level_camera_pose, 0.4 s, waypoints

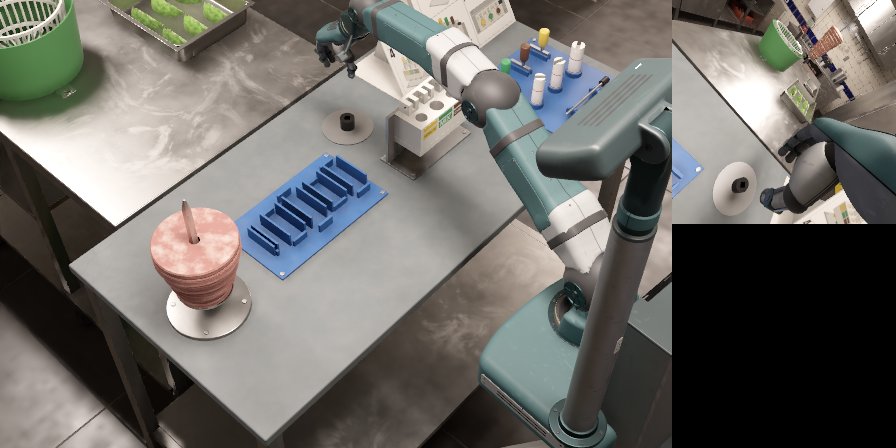R -51 1312 1586, 13 99 9, -72 3 69, 50, tips 15 14 124, 21 79 125, 5 79 125. Base. Camera 1535, -3 75 66, 100 4 0
R487828647513599509428503569050t500500500i500500500m500500500 B500500500

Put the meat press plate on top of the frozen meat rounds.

R490847657506600503441501581050m500499500
